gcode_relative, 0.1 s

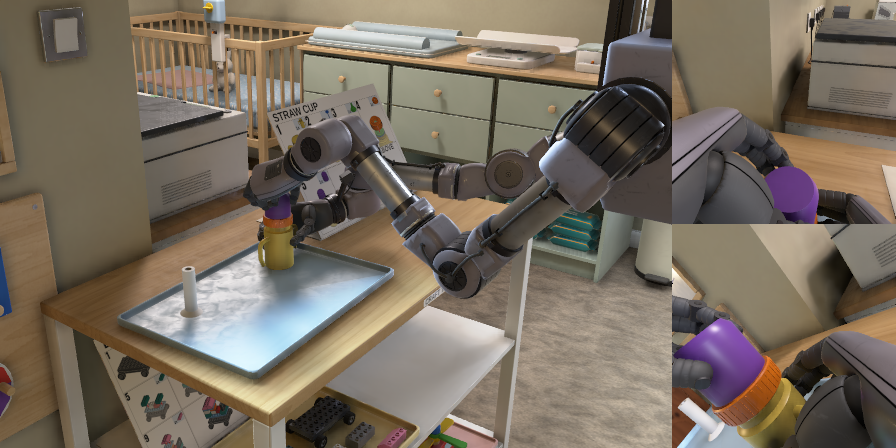R 659 182 63, -22 93 -28, 97 23 0, 51, tips 15 15 124, 24 81 126, 5 81 125, -14 80 122, -34 75 110. L 660 188 146, 30 -49 -82, -86 -50 -1, 42, tips 17 -17 125, 23 -74 126, 5 -74 125, -12 -42 56, -28 -40 51. Base. Camera -207 1194 631, 54 -75 -38, -81 -59 1

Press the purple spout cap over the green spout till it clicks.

T1 G91 G1 X0.0 Y0.0 Z0.0 A0.0 B0.0 C0.0 S35.7
T2 G91 G1 X-0.6 Y-0.3 Z3.5 A-0.3 B-0.1 C-0.1 S27.3
